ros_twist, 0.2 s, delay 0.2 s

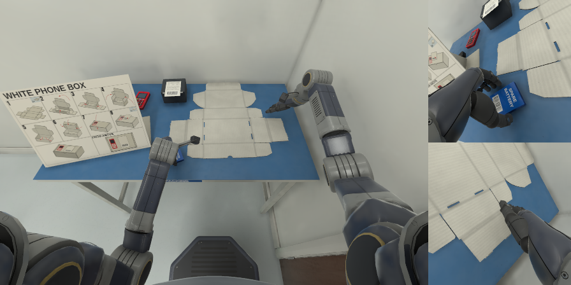R 616 -303 864, -31 -14 -94, 86 37 -34, 28, tips 55 104 74, 26 141 100, 4 153 102, -17 145 97, -40 123 85. L 474 174 822, 0 0 -100, -91 -42 0, 67, tips 15 -8 124, 21 -88 125, 4 -91 125, -12 -90 122, -28 -92 108. Base. Head 0 55. Camera 106 -1 1444, 57 0 -82, 0 -100 0

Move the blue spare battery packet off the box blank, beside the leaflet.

right_twist: {linear: {x: 0.000, y: 0.000, z: 0.000}, angular: {x: 0.00, y: 0.00, z: 0.00}}
right_gripper: {position: 0.028}
right_thumb: {thumb_x: 0.000, thumb_y: 0.000, thumb_z: 0.000}
right_index: {index_x: 0.000, index_y: 0.000, index_z: 0.000}
right_middle: {middle_x: 0.000, middle_y: 0.000, middle_z: 0.000}
right_ring: {ring_x: 0.000, ring_y: 0.000, ring_z: 0.000}
right_little: {little_x: 0.000, little_y: 0.000, little_z: 0.000}
left_twist: {linear: {x: 0.000, y: 0.000, z: 0.000}, angular: {x: 0.00, y: 0.00, z: 0.00}}
left_gripper: {position: 0.064}
left_thumb: {thumb_x: 0.000, thumb_y: -0.035, thumb_z: 0.001}
left_index: {index_x: 0.000, index_y: 0.033, index_z: 0.001}
left_middle: {middle_x: 0.000, middle_y: 0.018, middle_z: 0.000}
left_ring: {ring_x: 0.000, ring_y: 0.020, ring_z: 0.000}
left_little: {little_x: 0.002, little_y: 0.021, little_z: 0.006}
cmd_vel: {linear: {x: 0.000, y: 0.000}, angular: {z: 0.00}}
head: {pan: 0.00, tilt: 0.00}
